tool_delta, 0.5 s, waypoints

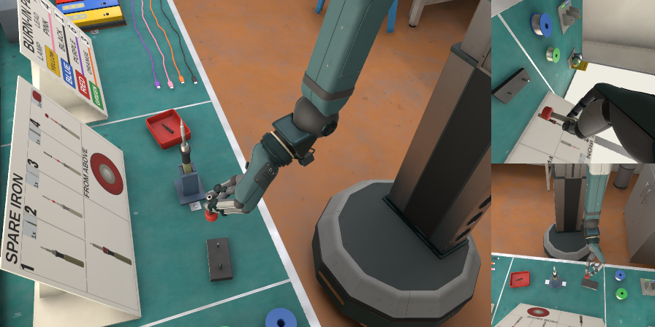R -48 668 477, -80 57 15, -17 2 -99, 0, tips 15 36 124, 16 56 125, 7 45 63. Camera 840, 2 76 65, 100 -2 0

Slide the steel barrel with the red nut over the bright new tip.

R356365498522499518501t500508497i501492497m500499501
